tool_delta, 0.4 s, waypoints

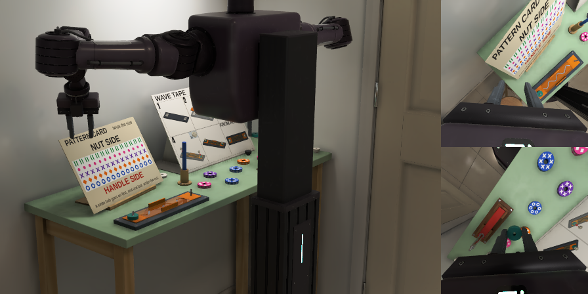R 126 601 2360, 0 100 0, -99 0 -11, 30. L -396 484 1889, -1 96 27, 100 0 5, 43. Base. Camera 732, 0 27 96, 100 0 0

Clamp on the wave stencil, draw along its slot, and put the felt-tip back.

R576584514500500493494 L552449497484519543493 B500500500
